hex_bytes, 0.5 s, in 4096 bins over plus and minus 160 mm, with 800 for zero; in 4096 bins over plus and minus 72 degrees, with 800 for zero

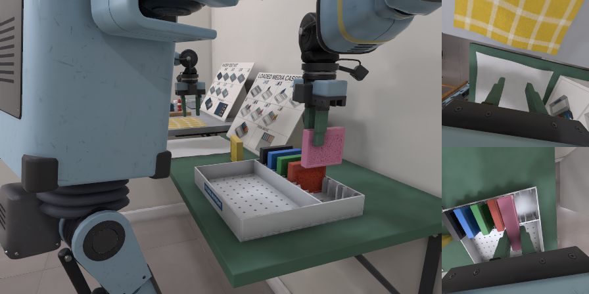R 193 155 623, -1 100 0, 34 1 -94, 19. L -120 194 1218, 0 100 0, 94 0 34, 44. Base. Camera 308, 0 27 96, 100 1 0

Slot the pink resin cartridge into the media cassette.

7F27ED976800800800FF88008008008008008009A6800800800
